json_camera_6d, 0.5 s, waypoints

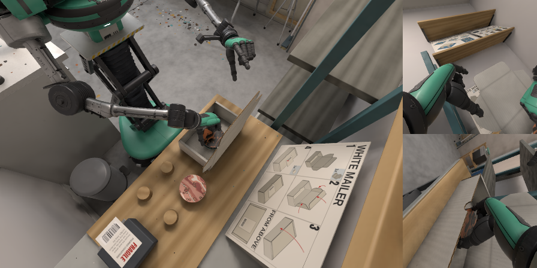R 41 0 745, 30 66 69, 67 -66 35, 63, tips 16 -8 124, 15 96 126, 6 45 63, -10 42 56, -22 41 51. L 128 -202 604, 22 98 3, -15 1 99, 72, tips 15 12 123, 15 -105 124, 6 -44 74, -10 -40 66, -21 -39 60. Base. Camera 715, 4 -43 -90
{"right": {"position": [0.041, 0.000, 0.745], "rotation": [-0.685, -0.356, 0.636, 0.666, -0.660, 0.348], "gripper": 0.063, "thumb": [0.016, -0.008, 0.124], "index": [0.015, 0.096, 0.126], "middle": [0.006, 0.045, 0.063], "ring": [-0.010, 0.042, 0.056], "little": [-0.022, 0.041, 0.051]}, "left": {"position": [0.128, -0.202, 0.604], "rotation": [-0.965, 0.218, -0.146, -0.149, 0.007, 0.989], "gripper": 0.072, "thumb": [0.015, 0.012, 0.123], "index": [0.015, -0.105, 0.124], "middle": [0.006, -0.044, 0.074], "ring": [-0.010, -0.040, 0.066], "little": [-0.021, -0.039, 0.060]}, "base": [0.000, 0.000, 0.000]}

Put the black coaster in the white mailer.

{"right": {"position": [0.041, 0.004, 0.752], "rotation": [-0.684, -0.355, 0.637, 0.666, -0.660, 0.348], "gripper": 0.048, "thumb": [0.015, 0.011, 0.127], "index": [0.015, 0.086, 0.128], "middle": [0.006, 0.045, 0.063], "ring": [-0.010, 0.042, 0.056], "little": [-0.021, 0.041, 0.052]}, "left": {"position": [0.128, -0.202, 0.604], "rotation": [-0.965, 0.218, -0.146, -0.148, 0.008, 0.989], "gripper": 0.072, "thumb": [0.015, 0.012, 0.123], "index": [0.015, -0.106, 0.124], "middle": [0.006, -0.044, 0.074], "ring": [-0.010, -0.040, 0.067], "little": [-0.021, -0.039, 0.060]}, "base": [0.000, 0.000, 0.000]}
